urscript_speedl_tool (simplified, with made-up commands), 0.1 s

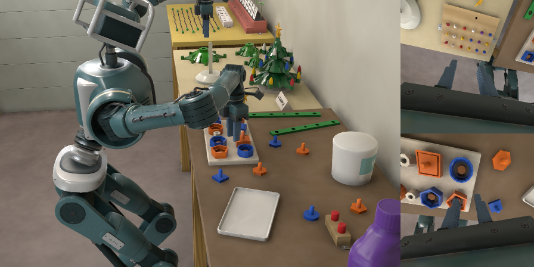R 96 759 1507, 0 100 1, 44 0 -90, 29. L 14 579 2084, -1 100 0, 9 0 -100, 40. Base. Camera 862, -1 45 89, 100 1 0

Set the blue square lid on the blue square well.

right: speedl(in_tool([-0.174, 0.153, 0.032, -0.04, -0.03, 0.04]), a=5)
right: rq_move(188)
left: speedl(in_tool([0.000, 0.000, 0.000, 0.00, 0.00, 0.00]), a=5)
left: rq_move(162)
set_base([0.000, 0.000, 0.00])
